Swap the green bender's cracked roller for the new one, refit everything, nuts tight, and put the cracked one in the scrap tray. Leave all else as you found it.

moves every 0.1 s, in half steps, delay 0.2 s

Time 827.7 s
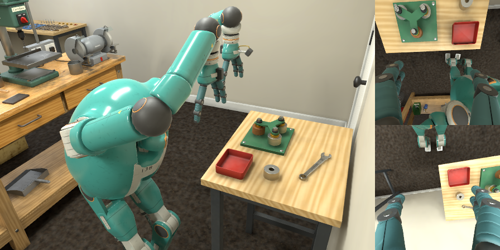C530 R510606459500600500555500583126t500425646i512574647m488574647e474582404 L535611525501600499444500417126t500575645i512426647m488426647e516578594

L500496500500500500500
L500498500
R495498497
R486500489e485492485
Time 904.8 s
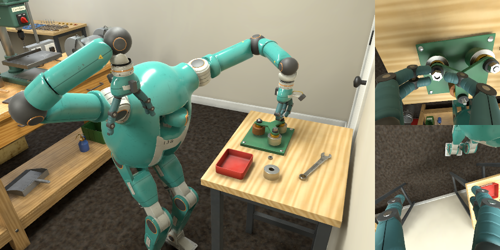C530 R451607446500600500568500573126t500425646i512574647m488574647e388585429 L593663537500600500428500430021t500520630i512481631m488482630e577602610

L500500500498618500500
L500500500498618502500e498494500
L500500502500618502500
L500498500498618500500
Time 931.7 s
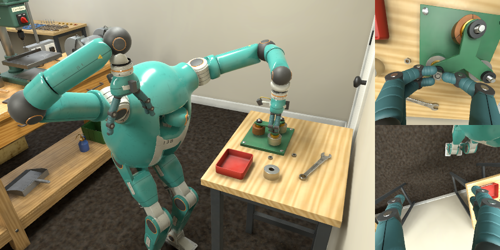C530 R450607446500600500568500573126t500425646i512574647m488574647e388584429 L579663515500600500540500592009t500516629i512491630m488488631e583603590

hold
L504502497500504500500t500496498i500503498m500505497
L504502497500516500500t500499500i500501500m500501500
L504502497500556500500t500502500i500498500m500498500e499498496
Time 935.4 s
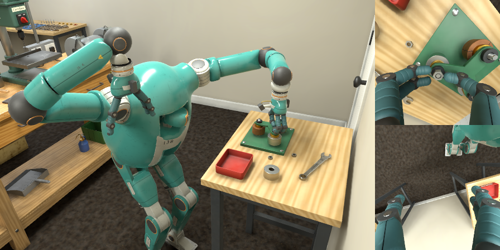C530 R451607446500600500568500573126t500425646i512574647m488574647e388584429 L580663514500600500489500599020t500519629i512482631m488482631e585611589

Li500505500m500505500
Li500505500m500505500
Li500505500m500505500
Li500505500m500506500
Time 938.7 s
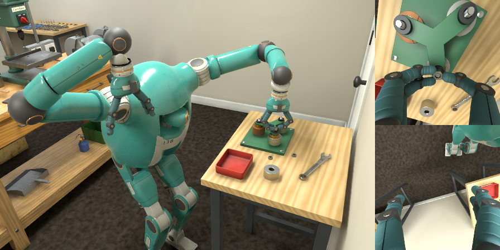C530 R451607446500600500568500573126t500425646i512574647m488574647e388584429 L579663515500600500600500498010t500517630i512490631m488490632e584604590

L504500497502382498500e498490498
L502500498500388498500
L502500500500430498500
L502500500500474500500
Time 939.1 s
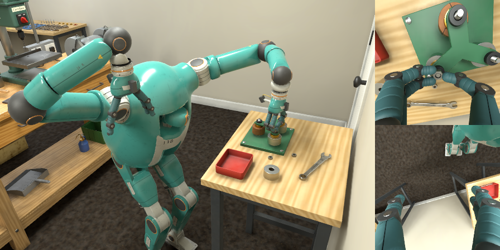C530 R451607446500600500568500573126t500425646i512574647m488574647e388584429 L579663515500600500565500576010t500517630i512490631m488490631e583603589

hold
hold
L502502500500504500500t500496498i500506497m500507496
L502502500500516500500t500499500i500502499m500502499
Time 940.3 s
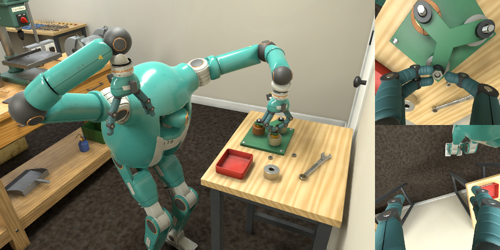C530 R451607446500600500568500573126t500425646i512574647m488574647e388585429 L580663514500600500599500513020t500522630i512484631m488485631e584604589

L500500498500618502500t500499500
L500502500498618502500
L500502500498618502500e502502502
L500500500498618502500
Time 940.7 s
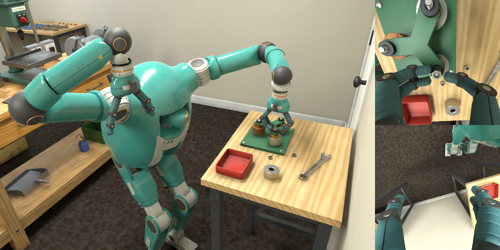C530 R451607446500600500568500573126t500425646i512574647m488574647e388585429 L580663514500600500573500432021t500520630i512481631m488481631e584605589

L500498498500618500500
L500500500500620500500
L500500500498620502500e500502502
L500500500498618502500
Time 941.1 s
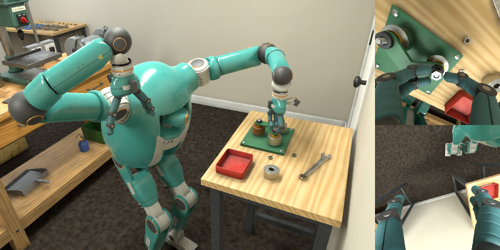C530 R451607446500600500568500573126t500425646i512574647m488574647e388584429 L580663514500600500493500400021t500520629i512481631m488481630e584606589

L498500500498618502500
L498502500500618502500
L500500500500618502500e500500502
L500500500498618502500
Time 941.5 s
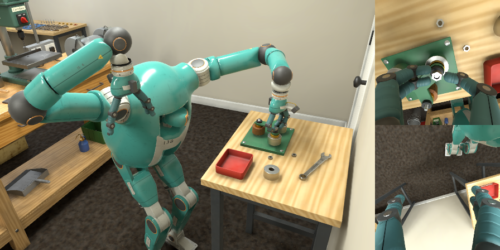C530 R451607446500600500568500573126t500425646i512574647m488574647e388584429 L580663514500600500418500443021t500520629i512481631m488481630e584607589

L500500500498618500500
L500502502500618500500
L500500500500618502500
L500500500500618502500e500500502
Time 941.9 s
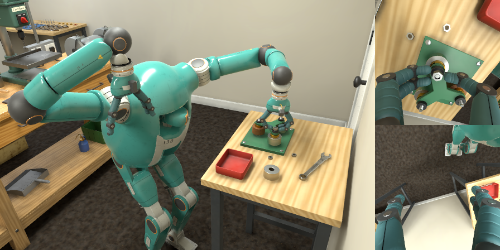C530 R451607446500600500568500573126t500425646i512574647m488574647e388584429 L580663514500600500404500527021t500520629i512481631m488481630e584608589

L500500500498618502500
L500498500498610502500
L500500500500568502500
L500502500500524500500
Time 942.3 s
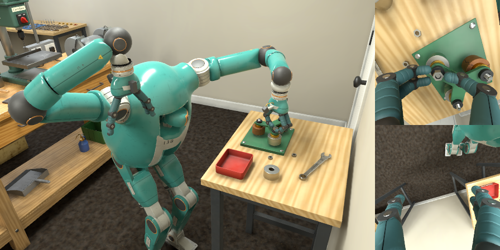C530 R451607446500600500568500573126t500425646i512574647m488574647e388584429 L580663514500600500460500591021t500520629i512481631m488481630e585609589

L500500500500504500500
hold
Lt500496500i500505500m500504500
Lt500495500m500505500
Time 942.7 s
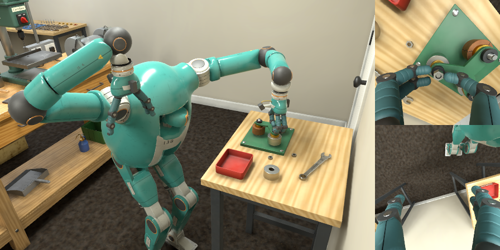C530 R451607446500600500568500573126t500425646i512574647m488574647e388584429 L580663514500600500489500599021t500520629i512481631m488481630e585610589

Li500505500
Lt500501500i500505500m500505500
Lt500502500i500505500m500505500
Li500505500
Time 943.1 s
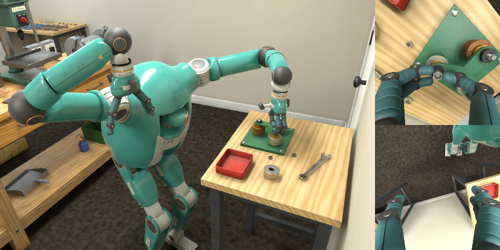C530 R451607446500600500568500573126t500425646i512574647m488574647e388584429 L580663515500600500489500599013t500516630i512486631m488486630e585610589

Li500506500m500505500
Li500506500m500505500
Lt500497499i500501499m500500499
Lt500494498i500501498m500501498
Lt500492496i500503496m500503497
Li500504497m500505498
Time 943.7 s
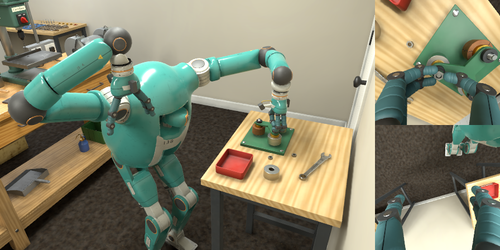C530 R451607446500600500568500573126t500425646i512574647m488574647e388584429 L580663514500600500489500599010t500519630i512493632m488491631e585610589

L500500500500492500500t500493497i500506497m500506497
L500500500500452498500
L500500500502408498500m500507497
L500500500502386498500e499492496
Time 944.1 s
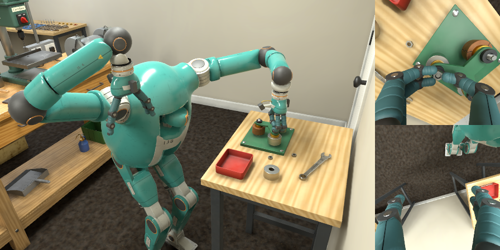C530 R451607446500600500568500573126t500425646i512574647m488574647e388584429 L580663514500600500487500599008t500516629i512492631m488490630e585610589

L500500500500380498500
L500500498500380498500
L500500498500382500500
L500500498500382500500e498488502
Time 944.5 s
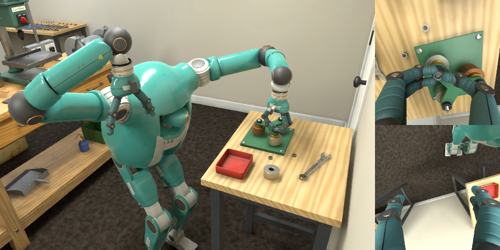C530 R451607446500600500568500573126t500425646i512574647m488574647e388584429 L580663514500600500421500561008t500516629i512492631m488490631e585609589

L500500498502380498500
L500500498502380498500
L499500496500382498500
L499500496500382498500
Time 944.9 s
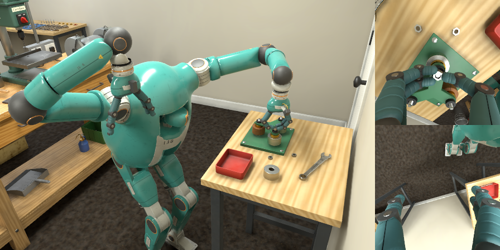C530 R451607446500600500568500573126t500425646i512574647m488574647e388584429 L580663515500600500403500477008t500515629i512492631m488489631e584607589

L499500496500380498500
L499500496500380498500e500488498
L499500496500382498500
L501500496500382500500
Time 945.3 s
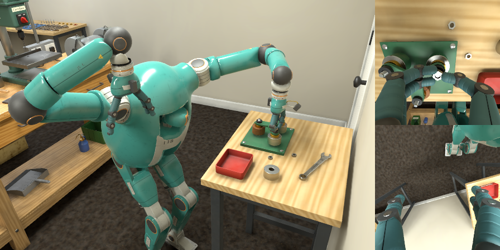C530 R451607447500600500568500573126t500425646i512574647m488574647e388584429 L580663515500600500456500410008t500515629i512491631m488489631e584607589

L501500496500380500500
L501500496502380498500t500495498i500507496m500508495
L501500496502382498500e500492498
L501500496500382498500
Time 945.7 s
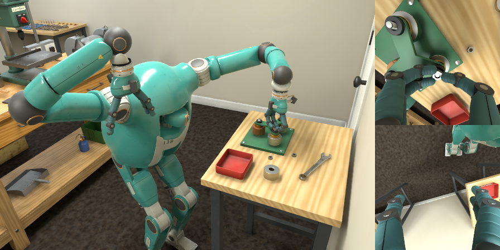C530 R451607447500600500568500573126t500425646i512574647m488574647e388585429 L580663515499600500542500409008t500515629i512491631m488489631e584606590

L501500496499380496500
L501500496502380498500
Re500502500 L501500496500382498500e498490498
L502500498500382498500
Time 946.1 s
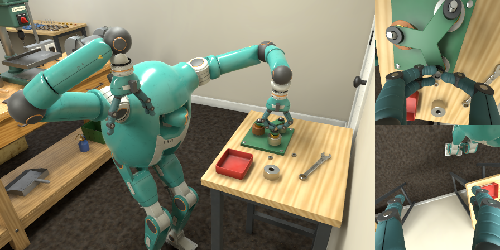C530 R451607447500600500568500573126t500425646i512574647m488574647e387584429 L580663515500600500597500476008t500515629i512491631m488489631e584604590

L502500498500380498500
L502500498502380498500
L502500498502390498500
L502500498500430500500
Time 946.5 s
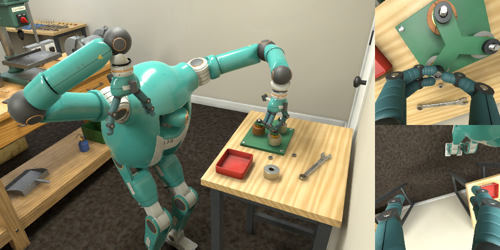C530 R451607446500600500568500573126t500425646i512574647m488574647e387584429 L579663515500600500580500560008t500515629i512491631m488490631e583603590

L502500498500474500500
hold
hold
L502500500500504500500t500496499i500505497m500506497
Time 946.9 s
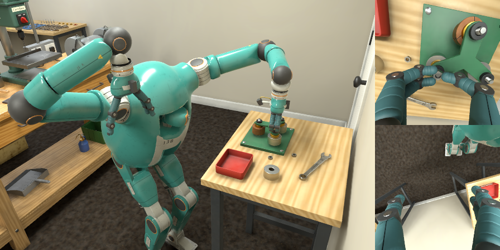C530 R451607446500600500568500573126t500425646i512574647m488574647e387584429 L579663515500600500538500593008t500516629i512492631m488490631e583603589

L502500500500516500500t500499500i500502499m500502499
L502500500498556500500t500501500i500499500m500499500e498496500
L502500500498596502500t500502500i500498500m500497500
L502500500500616502500t500503500i500496500m500496500
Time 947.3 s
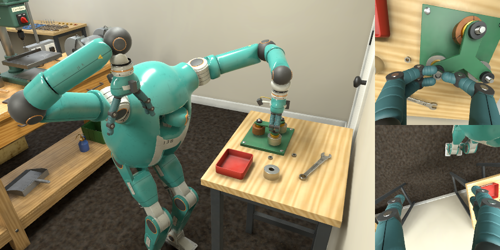C530 R451607446500600500568500573126t500425646i512574647m488574647e388584429 L579663515500600500542500591008t500516630i512491631m488490631e583603589

L502502500500620502500t500504500i500496500m500495500
L502502498498618502500t500506500i500491499m500494500e500502502
L500500500498618502500t500502500i500491499
L500500500498618500500t500499500i500493499
